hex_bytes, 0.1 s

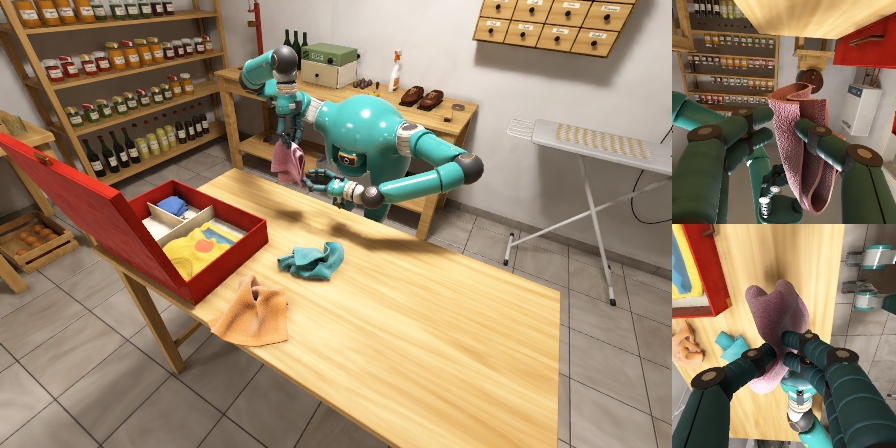R -121 438 940, 5 99 -13, 51 8 85, 3, tips 0 -15 145, 12 5 147, -12 5 147. L -63 554 925, -86 4 50, -50 1 -86, 20, tips 0 19 145, 12 -18 146, -12 -18 146. Base. Camera 714, 3 63 78, 100 -5 0

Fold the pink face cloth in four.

800800800800800800FFF800800800800800800800800800800800800800800800D66800800800800800800800800800800800800
